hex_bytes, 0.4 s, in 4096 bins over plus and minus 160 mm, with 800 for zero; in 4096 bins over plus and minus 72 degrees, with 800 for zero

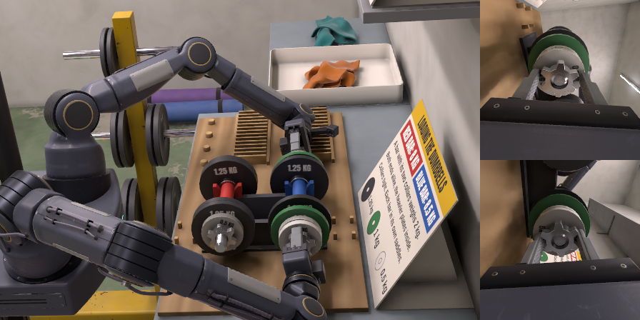R 53 920 1277, 6 -1 100, -18 -98 1, 52. L 72 919 1603, -6 0 -100, -17 -99 1, 67. Base. Camera 1853, -4 49 87, 100 7 0

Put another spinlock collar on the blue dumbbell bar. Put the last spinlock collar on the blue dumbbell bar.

8008008008008008006448027FB7F6800800800646800800800
